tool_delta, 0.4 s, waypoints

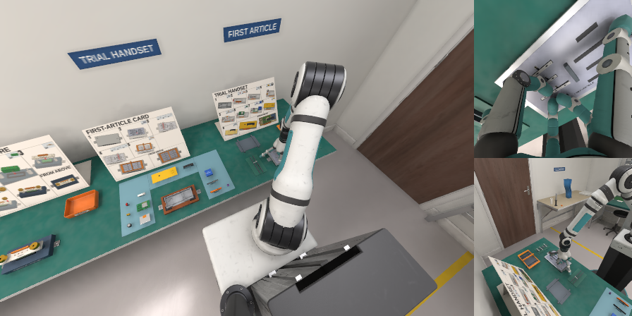R 261 801 575, 5 100 -2, 37 -4 -93, 12, tips 0 -14 133, 109 -35 133, 8 11 132, -8 11 133, -111 -36 130. Base. Camera 817, 0 82 57, 100 0 0

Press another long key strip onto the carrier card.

R500500503499500500494t500504501i504499496m497496500r503496500l498499498
